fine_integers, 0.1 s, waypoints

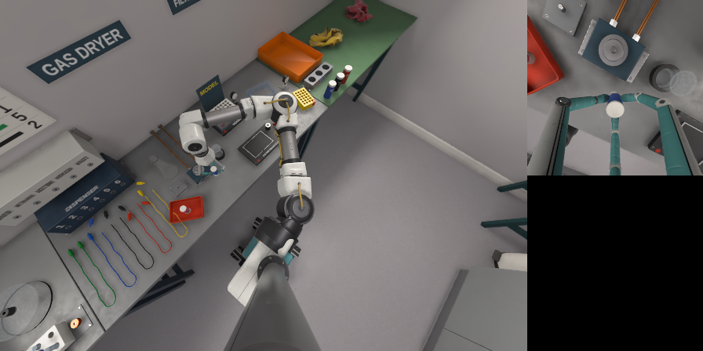R 460 -182 78, 0 0 -100, -13 -99 0, 24, tips 0 -19 199, 16 9 199, -16 9 199. Camera 63 -54 894, 21 -29 -93, -81 -59 0
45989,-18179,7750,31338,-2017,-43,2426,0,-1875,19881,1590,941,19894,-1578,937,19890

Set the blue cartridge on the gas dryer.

52928,-14740,12331,31329,-2004,-62,930,0,-979,19614,356,236,19433,-341,243,19431
